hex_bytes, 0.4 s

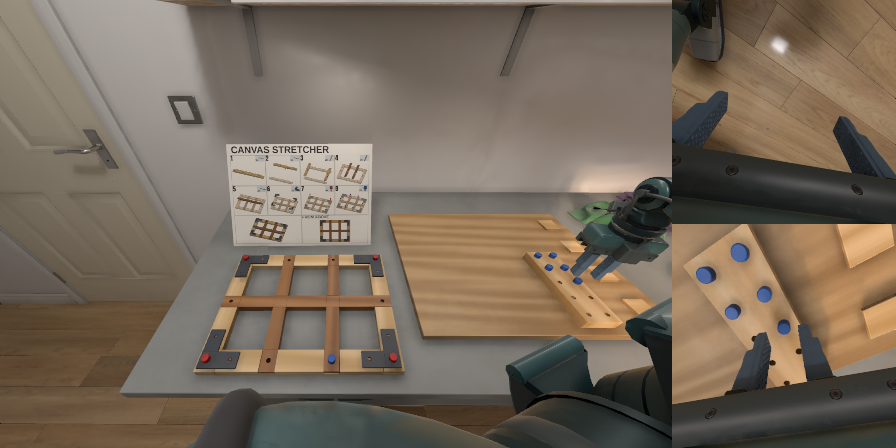R 585 430 352, 0 100 0, 97 0 -26, 30. L -344 940 -220, 0 100 1, -94 1 -35, 110. Base. Head -20 39. Camera 1342, 0 63 77, 100 0 0

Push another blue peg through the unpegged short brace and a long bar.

7FF7FE91C800800800BA2800800800800800800000800800800800800
